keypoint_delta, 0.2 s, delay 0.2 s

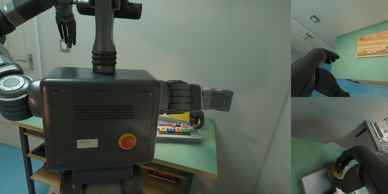R 337 520 1016, 1 100 0, 69 -1 -73, 25, tips 14 26 124, 24 66 126, 6 66 125, -10 43 56, -22 42 51. L -312 99 866, 0 100 0, 23 0 -97, 96, tips 15 12 123, 21 -106 124, 4 -106 125, -13 -107 122, -28 -104 102. Base. Camera 598, 3 34 94, 100 -9 0

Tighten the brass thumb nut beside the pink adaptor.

R499500501496500502503501494t501498500i500502500m500504500r500497503l500498502 L500500500
